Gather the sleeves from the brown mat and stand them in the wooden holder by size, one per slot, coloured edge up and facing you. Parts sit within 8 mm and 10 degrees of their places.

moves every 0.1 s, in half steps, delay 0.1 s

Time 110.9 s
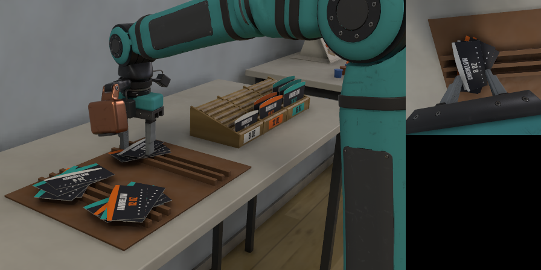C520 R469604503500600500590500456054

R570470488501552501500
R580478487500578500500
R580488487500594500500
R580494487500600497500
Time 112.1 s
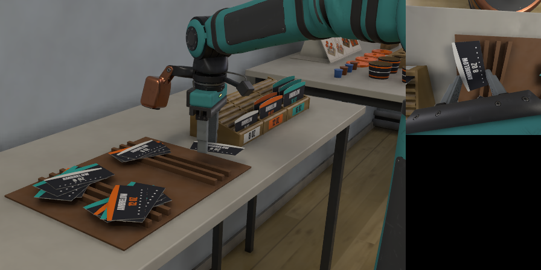C520 R509600498500600500460499408054

R601504508501602499500
R601504511501604499500
R598506517501604499500
R594506521501604499500
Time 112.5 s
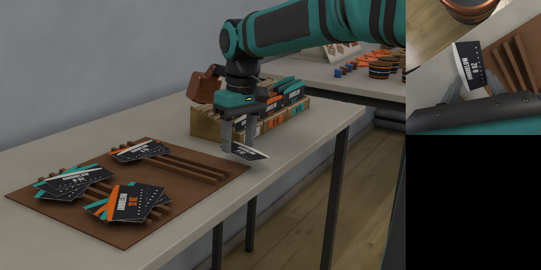C520 R528601500499600500411499454054

R589508524501604499500
R583508528500604497500
R581510531500604497500
R579512535500600497500
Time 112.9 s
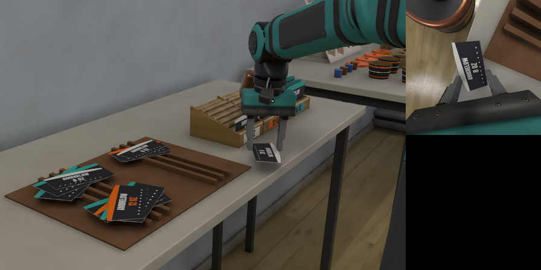C520 R542602505500600500401500513054

R580516540501588499500
R575520542501570499500
R560526536500544500500
R539528525
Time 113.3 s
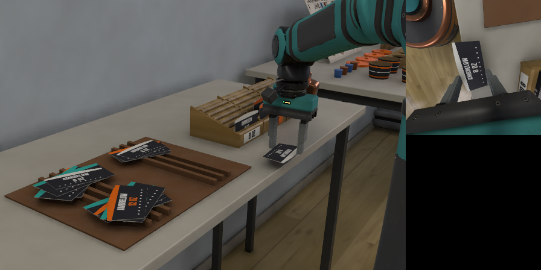C520 R553605511500600500415500552054

R520524513
R509516505501500499500
hold
R501502499501500499510
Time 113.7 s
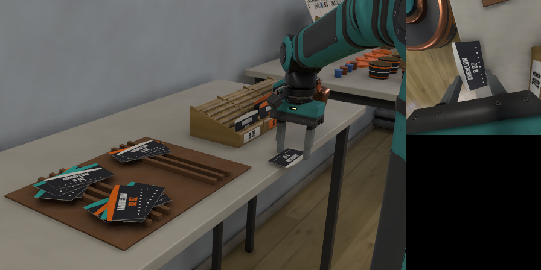C520 R557609514500600500417500556054

R501500499500500500500
hold
hold
hold
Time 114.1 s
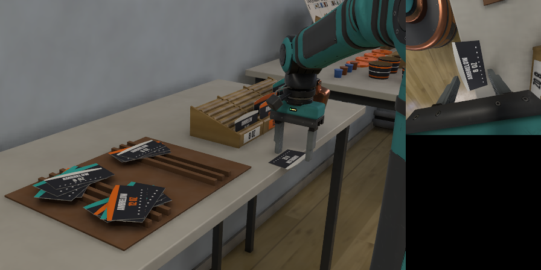C520 R557610514500600500417500556064

hold
R500492494506500508500
R498488493512500516500
R497482486521500527500
R493482480526500537500
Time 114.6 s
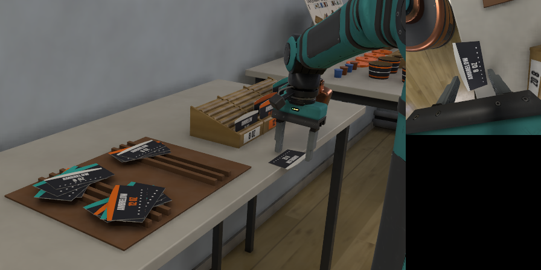C520 R557609513495600504418493556064

R493486475529500543500
R496490472532500545500
R502494477532500545500
R508496483532500545495
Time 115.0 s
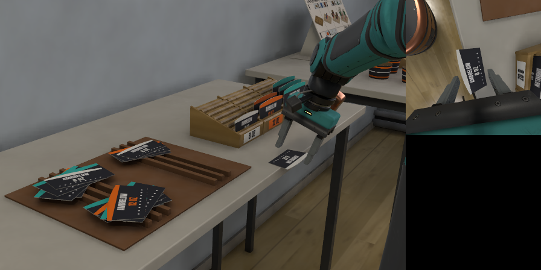C520 R556607510471594519422465553064

R511498488532500545500
R512498490532500545495
R512498490532500545500
R511500491530500544495
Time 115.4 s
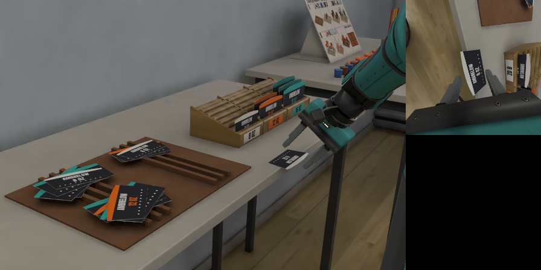C520 R557607508448578534435438544054

R508500494530502544500
R505502494530502547493
R503504497530502547500
R501504499530500547492
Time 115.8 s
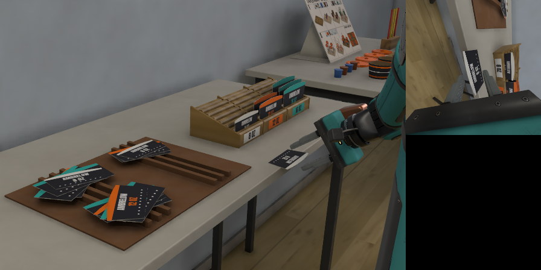C520 R558608507429552548457415529042

R497502503532500545500
R492498506532500545496
R490498507527500538500
R489498506521500530500
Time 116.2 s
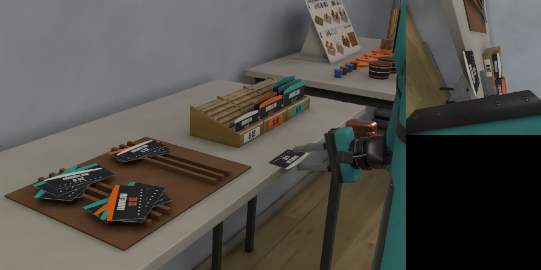C520 R557608507420527554478404515030

R493498505512500519500
R496498502506500511470
R499496499
hold
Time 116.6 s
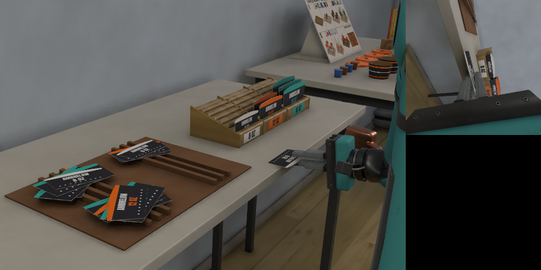C520 R556608509418514556488401508001

hold
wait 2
R500486497
R499470499501500496500
R493444505506496479500
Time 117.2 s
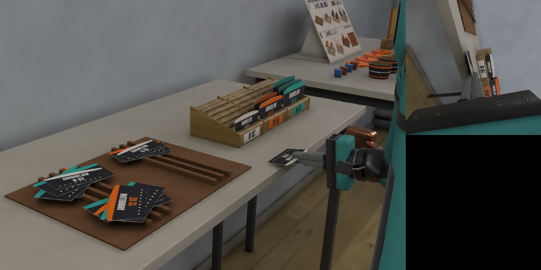C520 R556608509418514556489401508000

R488426513512492457500
R482424519523486437500
R483432522532478424500
R481446523539470416500
